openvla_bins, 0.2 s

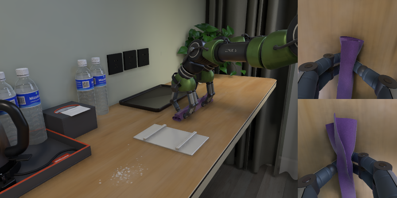R 227 12 966, 5 96 29, 79 14 -59, 6, tips 0 -14 146, 12 9 147, -12 8 147. L 130 52 852, 5 95 29, -80 -14 59, 8, tips 0 12 145, 12 -13 147, -12 -12 147. Base. Camera 1077, -4 -95 -30

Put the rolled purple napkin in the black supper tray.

128 125 127 128 128 128 0 128 128 128 128 128 128 128 128 128 127 124 127 129 127 129 1 128 128 128 128 128 128 128 128 128 128 128 128
